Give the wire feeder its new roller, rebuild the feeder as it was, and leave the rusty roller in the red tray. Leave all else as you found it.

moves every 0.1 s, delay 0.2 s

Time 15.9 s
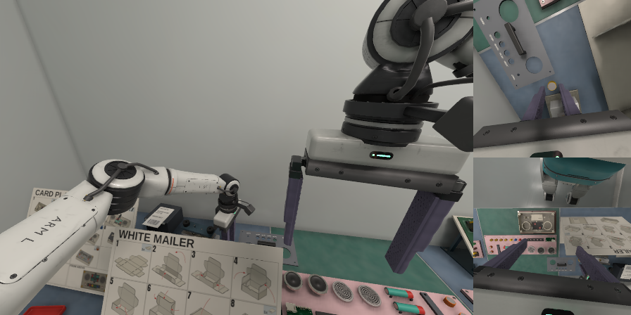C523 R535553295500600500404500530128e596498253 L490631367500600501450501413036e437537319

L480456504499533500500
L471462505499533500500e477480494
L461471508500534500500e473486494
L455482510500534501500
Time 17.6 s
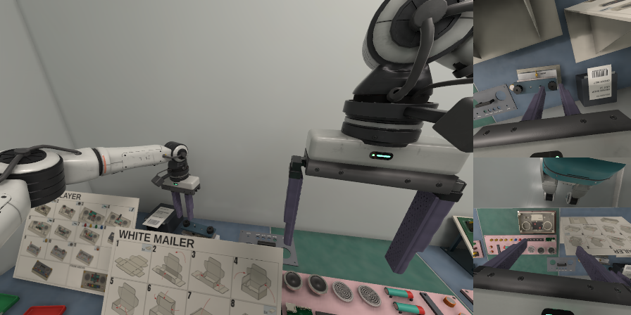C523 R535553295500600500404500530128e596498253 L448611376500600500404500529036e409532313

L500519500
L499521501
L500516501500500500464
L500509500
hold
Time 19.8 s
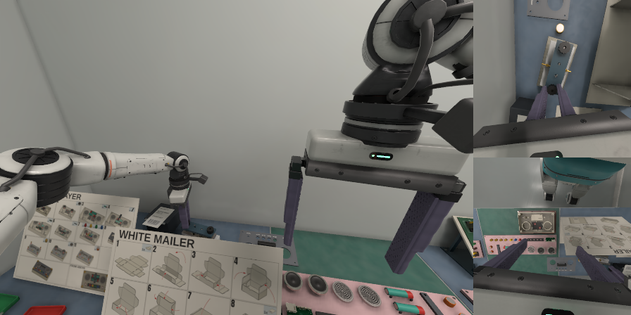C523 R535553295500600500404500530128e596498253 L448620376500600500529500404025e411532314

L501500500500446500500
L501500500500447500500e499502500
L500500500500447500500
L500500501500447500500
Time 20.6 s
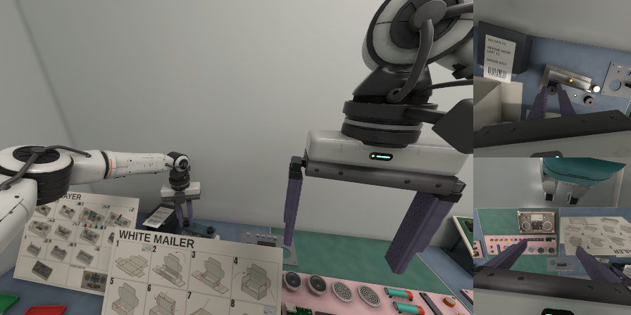C523 R535553295500600500404500530128e596498253 L448620376500600500594500534025e411531314

L500500501500447500500
L500500500500447500500
L500500500500447500500e499501500
L500500500500447500500
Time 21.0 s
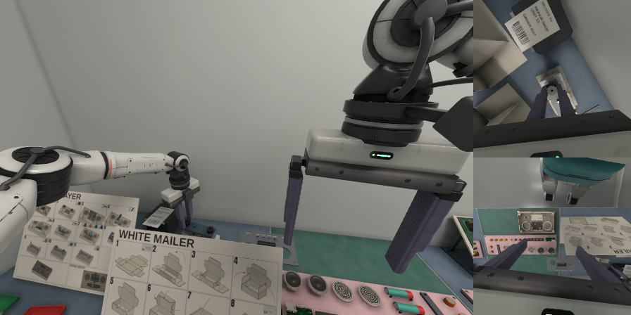C523 R535553295500600500404500530128e596498253 L448619376500600500540500592025e412531314

L500500500500447500500
L500500500500446500500
L500500500500450500510
L500500500500469500507
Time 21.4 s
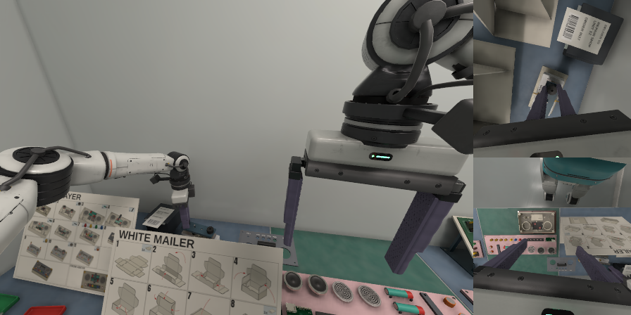C523 R535553295500600500404500530128e596498253 L448620376500600500461500592025e412531314

L500500500500493500500
L500500500500520500500
L500500500500542500500
L500500500500550500500
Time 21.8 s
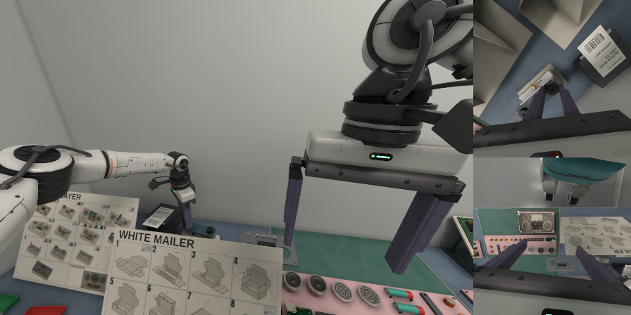C523 R535553295500600500404500530128e596498253 L448620376500600500449500586032e412531314

L499500500500551500500
L499500500500551500500
L500500500500551500500
L500500500500552500500
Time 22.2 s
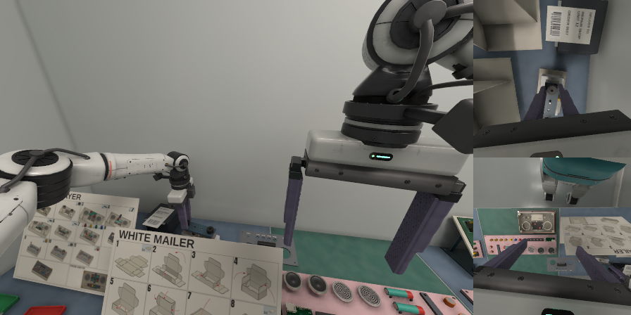C523 R535553295500600500404500530128e596498253 L448620376500600500523500597032e411533313

L500500500500552500500e499500499
L500500500500551500500
L501500500500551500500
L500501500500551500500
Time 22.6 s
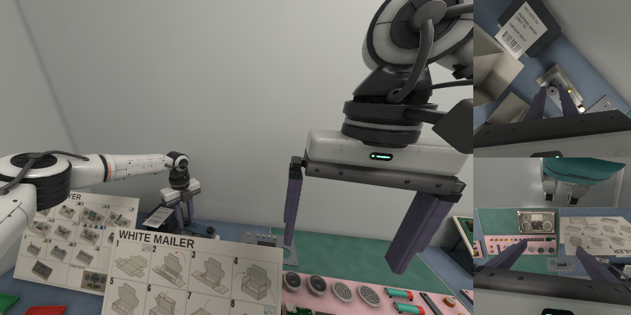C523 R535553295500600500404500530128e596498253 L448619376500600500585500552032e410534313

L500500500500551500500
L500500500500551500500
L500500500500552500500
L500500500500552500500
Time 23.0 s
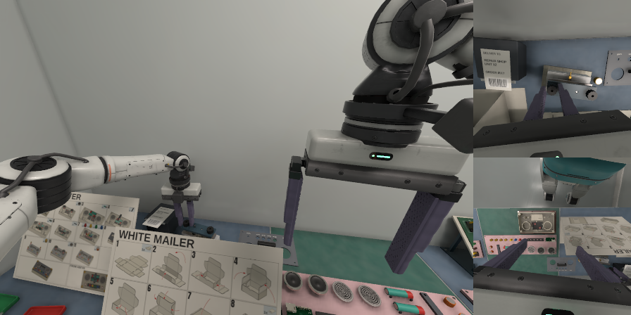C523 R535553295500600500404500530128e596498253 L448620376500600500597500477032e410536313

L500500500500551500500e500500500
L500500500500551499500
L500499500500551499500
L499500500500551500500
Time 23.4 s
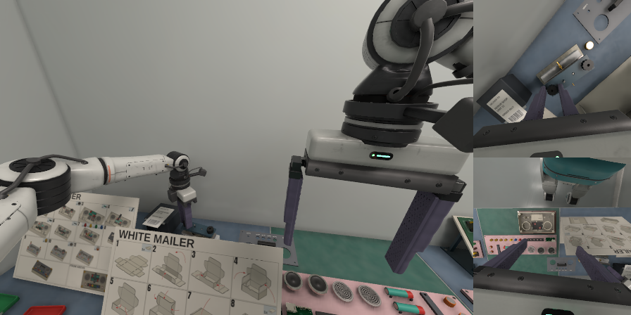C523 R535553295500600500404500530128e596498253 L448619376500600500552500415032e409536313

L500500500500551500500
L500501500500551500500
L500500500500552500500e501498500
L500500500500552500500
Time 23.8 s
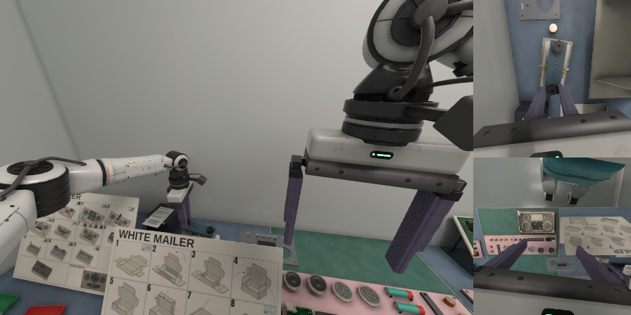C523 R535553295500600500404500530128e596498253 L448619376501600500477500403032e409538313

L501499500500551500500
L500501500500551501500
L500500500500548500468
L500500500500529500500
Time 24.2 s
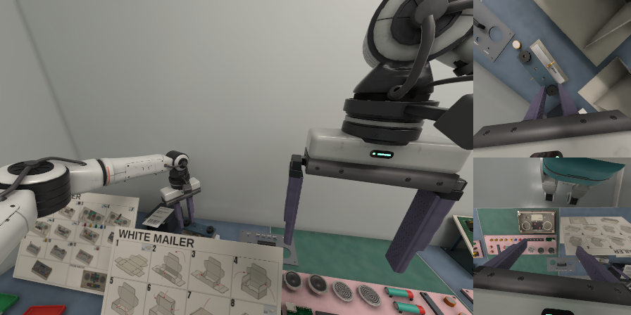C523 R535553295500600500404500530128e596498253 L448619376500600500415500448032e409538313

L499500500500510500500
hold
hold
hold
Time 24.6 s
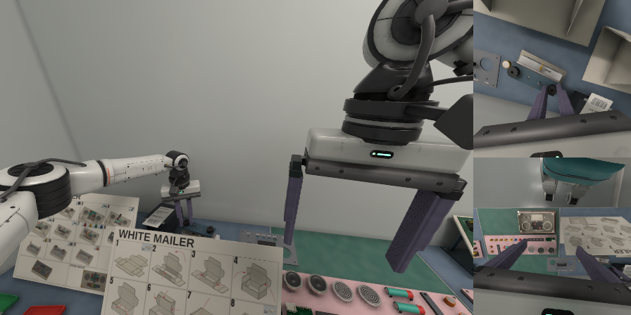C523 R535553295500600500404500530128e596498253 L448619376500600500404500472023e409538313

hold
L500500500500478500500
L500500500500456500500
L500500500500449500500
L500500500500449500500e501494500
L500500500500449500500
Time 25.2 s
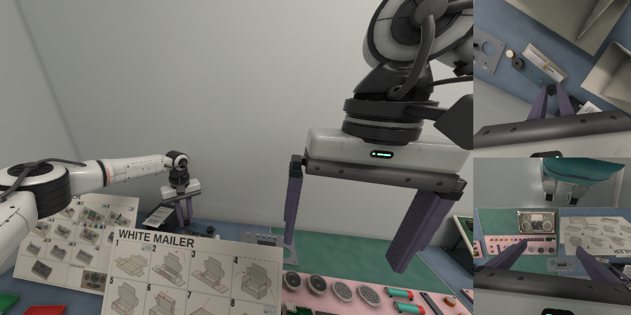C523 R535553295500600500404500530128e596498253 L448619376500600500424500435023e409538313

L500500500500449500500
L501500500500448500500
L501500500500448500500
L500500500500449500500
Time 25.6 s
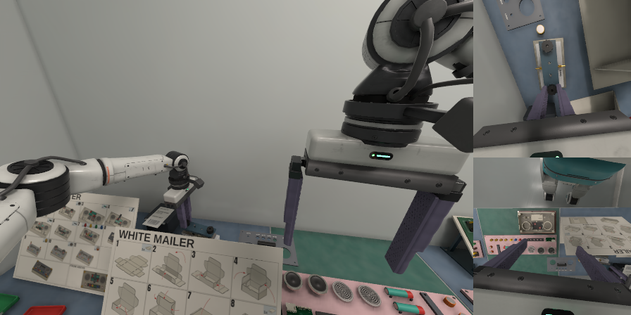C523 R535553295500600500404500530128e596498253 L448619376500600500492500400023e409537313

L500500500500449500500
L500500500500449500500
L501500500500449500500e503495501
L501500500500449500500
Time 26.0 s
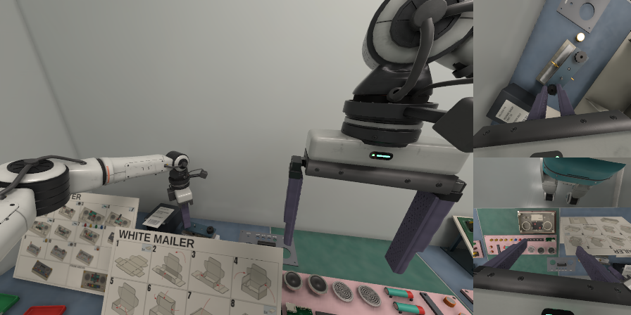C523 R535553295500600500404500530128e596498253 L448619376500600500565500424023e409537313

L500500500500448500500
L500500500500448500500
L500500500500449500500
L500500500500449500500
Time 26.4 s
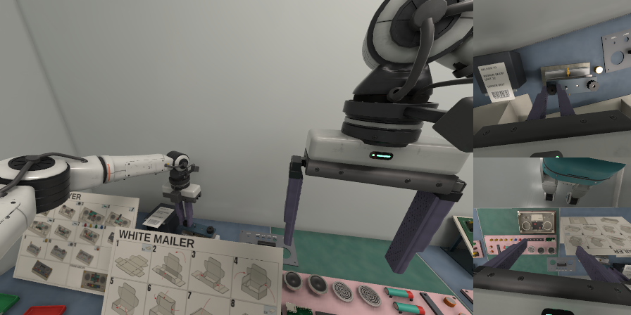C523 R535553295500600500404500530128e596498253 L448619376500600500600500492023e410535313

L500500500500449500500e502495500
L500500500500449500500
L500500500500448500500
L500500500500448500500
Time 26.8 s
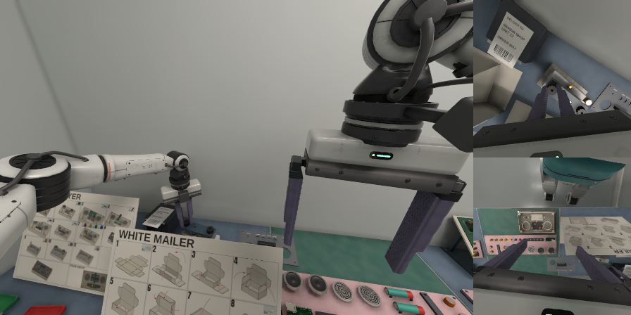C523 R535553295500600500404500530128e596498253 L448619376500600500577500564023e410533313

L500500500500449500500
L500500500500449500500
L500500500500449500500e502493499
L500500500500449500500
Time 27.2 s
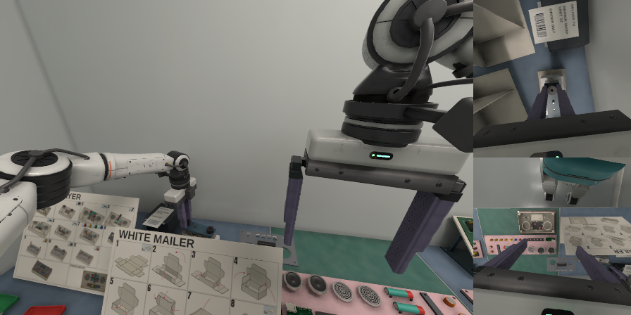C523 R535553295500600500404500530128e596498253 L448619376500600500508500600023e411533313

L500500500500452500510
L500500500500470500509
L500500500500493500500
L500500500500520500500
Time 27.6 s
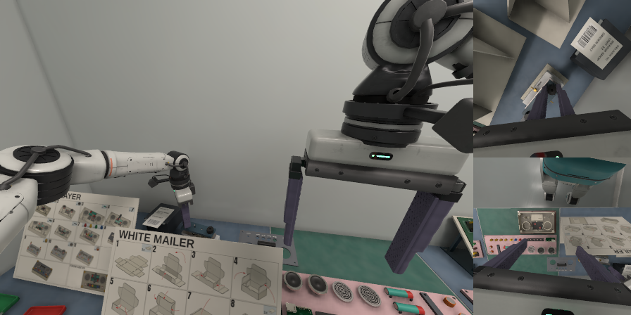C523 R535553295500600500404500530128e596498253 L448619376500600500441500580023e412531314

L500500500500542500500
L500500500500550500500
L499501500500551500500
L500501500500551500500
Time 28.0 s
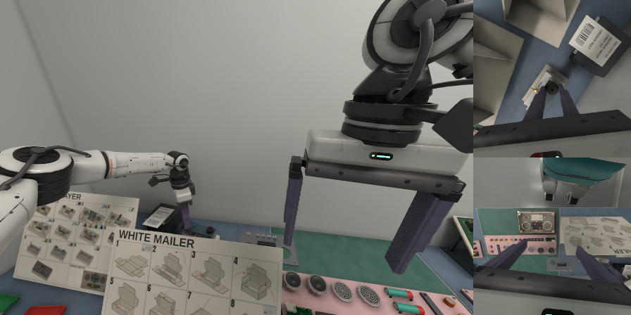C523 R535553295500600500404500530128e596498253 L448619376500600500475500597032e411532314

L500500500501551500500
L500500500501551500500
L500500500500551500500e500500500
L500500500500551500500
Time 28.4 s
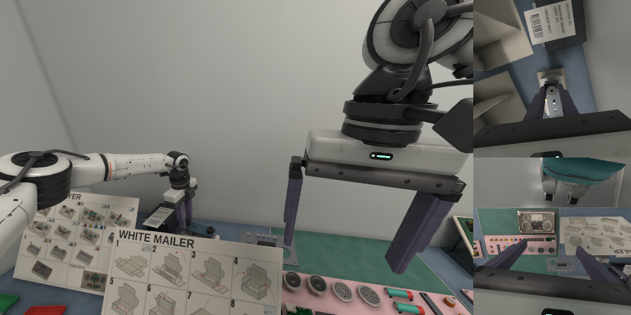C523 R535553295500600500404500530128e596498253 L448619376500600500551500586032e410534313

L500499501500552500500
L500500500500552500500
L500500500500551500500
L500500500500551500500
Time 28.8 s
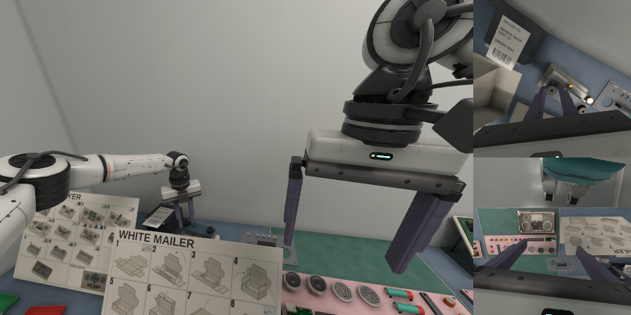C523 R535553295500600500404500530128e596498253 L448619376500600500597500525032e410535313

L500500500500551500500
L500500500500551500500
L500500500500551500500e500501500
L500500500500551500500
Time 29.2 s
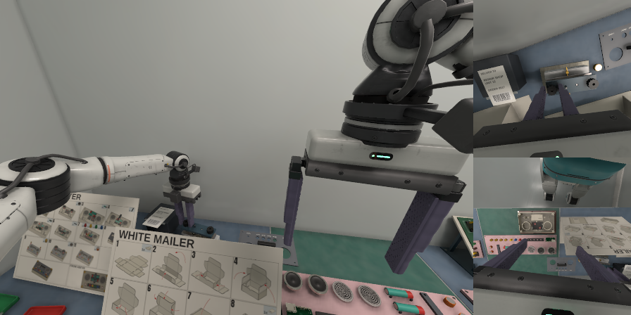C523 R535553295500600500404500530128e596498253 L448619376500600500586500449032e409537313

L500500500500551500500
L500500500500551500500
L500501500500551500500
L500500500500552500500e501500501
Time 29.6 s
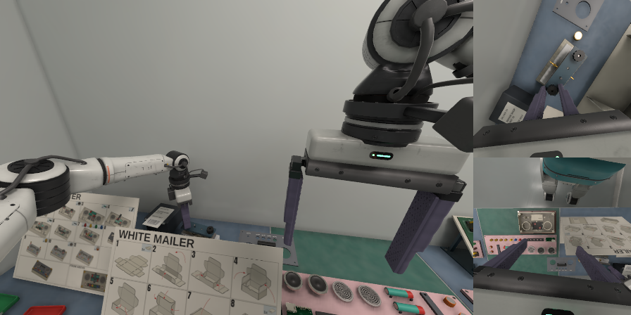C523 R535553295500600500404500530128e596498253 L448619376500600500525500403032e409537313

L500500500500552500500
L500500500500551500500
L500500500500551500500
L500500500500551500500
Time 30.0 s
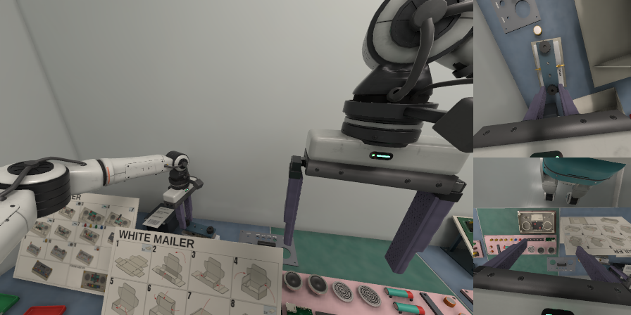C523 R535553295500600500404500530128e596498253 L448619376500600500449500414032e409538313

L500500500500547501468
L500500500500529500500
L500500500500510500500
hold
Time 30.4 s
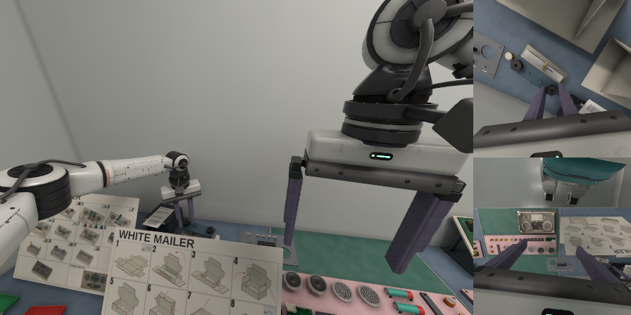C523 R535553295500600500404500530128e596498253 L448619376500600500405500468032e408539313

hold
hold
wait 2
L500500500500478500500
L500500500500457500500e501496500
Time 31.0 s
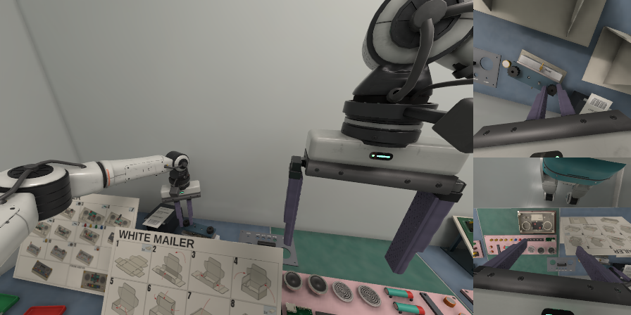C523 R535553295500600500404500530128e596498253 L448619376500600500404500471025e408539313

L500500500500450500500
L500500500500449500500
L500500500500449500500
L500500500500449500500
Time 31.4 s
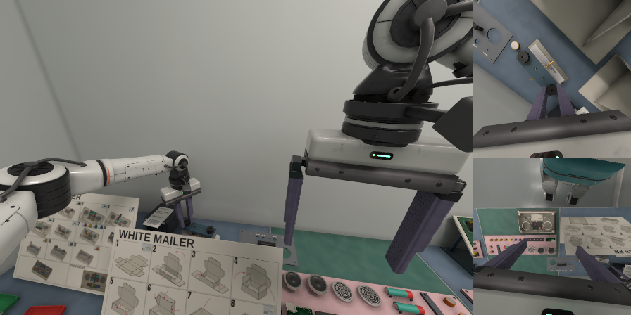C523 R535553295500600500404500530128e596498253 L448619376500600500438500421025e409538313

L500500500500449500500e501496500
L500500500500449500500
L500500500500449500500
L500500500500449500500
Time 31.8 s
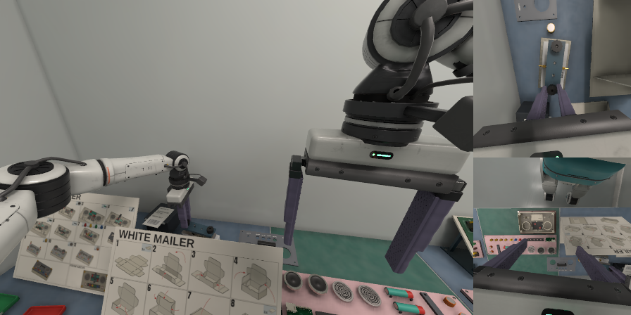C523 R535553295500600500404500530128e596498253 L448619376500600500511500401025e409537313

L500500500500449500500
L500500500500449500500e501496500
L500500500500449500500
L500500500500449500500
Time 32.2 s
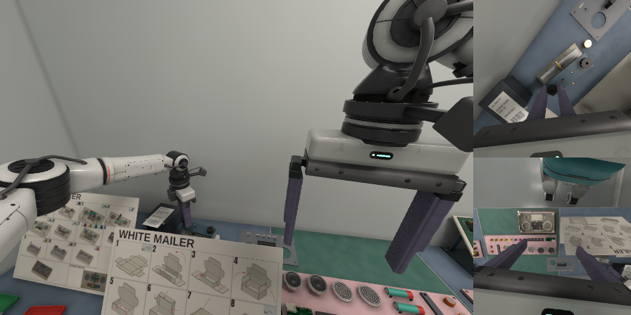C523 R535553295500600500404500529128e596498253 L448619376500600500578500437025e409536313

L500500500500449500500
L500500500500449500500e502495500
L500500500500448500500
L500500500500448500500
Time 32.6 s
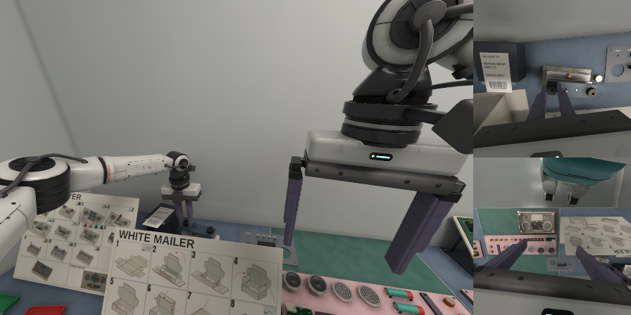C523 R535553295500600500404500530128e596498253 L448619376500600500599500510025e410535313

L500500500500449500500
L500500500500449500500
L500500500500449500500
L500500500500449500500e502495500
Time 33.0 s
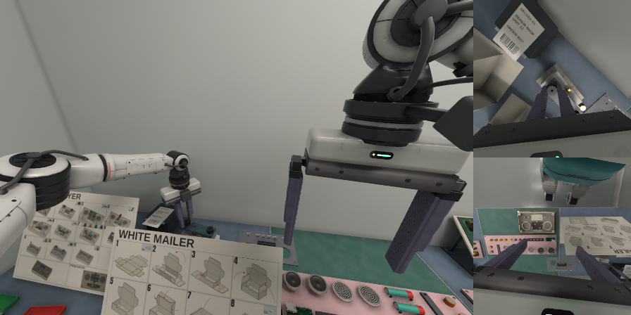C523 R535553295500600500404500530128e596498253 L448619376500600500563500578025e410533313

L500500500500449500500
L500500500500449500500
L500500500500449500500
L500500500500453500510
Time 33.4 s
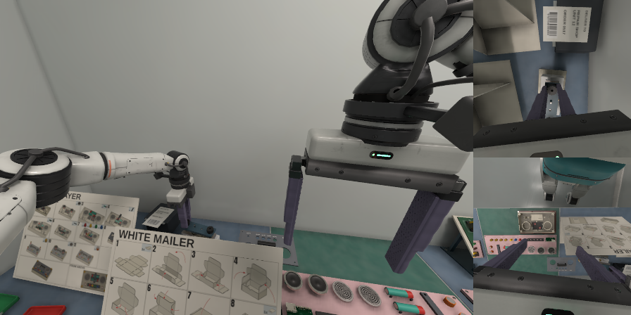C523 R535553295500600500404500530128e596498253 L448619376500600500490500600025e411532313

L500500500500471500507
L500500500500493500500
L500500500500520500500
L500500500500541500500
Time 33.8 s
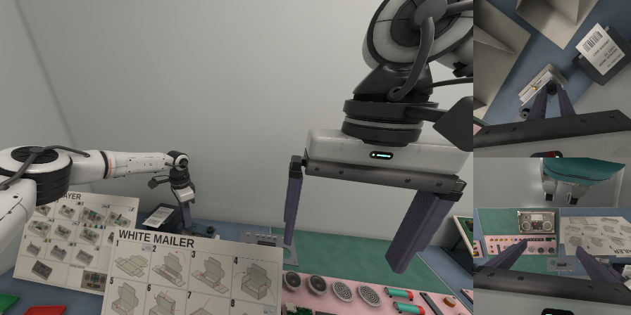C523 R535553295500600500404500530128e596498253 L448619376500600500440500580035e411531313

L500500500500550500500e500500500
L500500500500551500500
L500499500500551500500
L499500500500551500500
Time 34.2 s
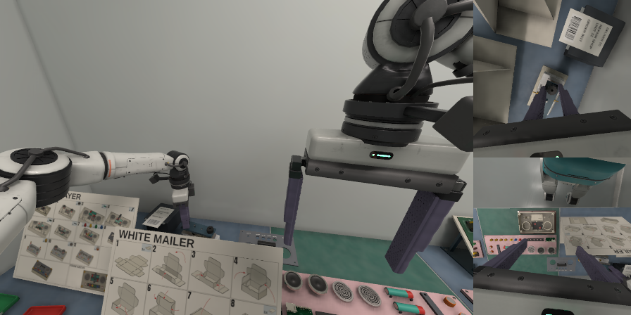C523 R535553295500600500404500529128e596498253 L448619376500600500496500600032e411532313

L500500500500551500500
L500500500500551500500
L500500500500551500500
L500500500500551500500
